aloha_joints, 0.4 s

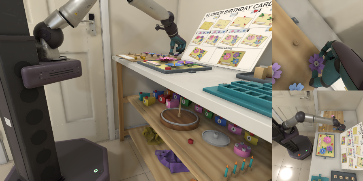R joints 48 51 21 63 -10 31 -12, 642 -384 801, 0 0 -100, 93 -36 0, 27, tips 17 18 107, 16 75 108, 6 43 69, -10 41 62, -21 39 56. Torso joints 504. Base. Camera -352 -697 901, 81 50 -31, 52 -85 0
[0.838, 0.893, 0.362, 1.106, -0.170, 0.550, -0.208, 0.28, 0.017, 0.018, 0.107, 0.016, 0.075, 0.108, 0.006, 0.043, 0.069, -0.010, 0.041, 0.062, -0.021, 0.039, 0.056, 0.504, 0.000, 0.000, 0.000]

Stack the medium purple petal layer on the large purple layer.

[0.839, 0.872, 0.366, 1.099, -0.165, 0.578, -0.208, 0.12, 0.016, 0.020, 0.106, 0.017, 0.071, 0.107, 0.006, 0.043, 0.069, -0.010, 0.041, 0.062, -0.021, 0.040, 0.055, 0.504, 0.000, 0.000, 0.000]
